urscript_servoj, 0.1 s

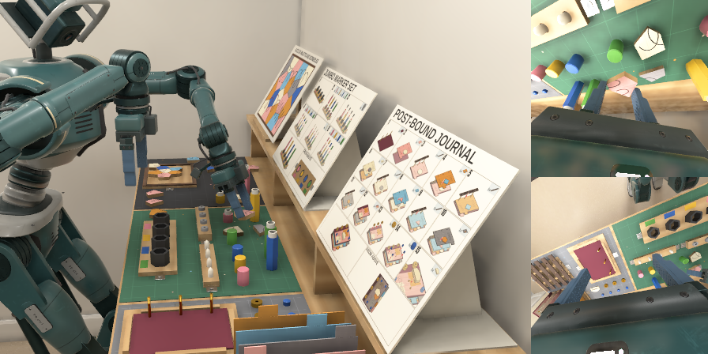R joints 111 81 -83 127 -71 109 -131, 311 -332 289, 1 0 -100, 0 100 0, 110. L joints 92 10 -108 88 -109 60 -116, 523 -43 93, 38 -16 -91, 38 93 0, 45. Torso joints 390. Base. Camera 550 -1457 652, 2 95 -31, 100 -1 2
servoj([1.9365, 1.4157, -1.4548, 2.2171, -1.2352, 1.9060, -2.2802]) # right
rq_move(0) # right
servoj([1.6122, 0.1741, -1.8856, 1.5275, -1.9082, 1.0435, -2.0305]) # left
rq_move(150) # left
set_torso([0.390])
set_base([0.000, 0.000, 0.0000])

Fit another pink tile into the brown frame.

servoj([1.6374, 0.3136, -1.9075, 1.7107, -1.9662, 1.0771, -1.8731]) # left
rq_move(164) # left
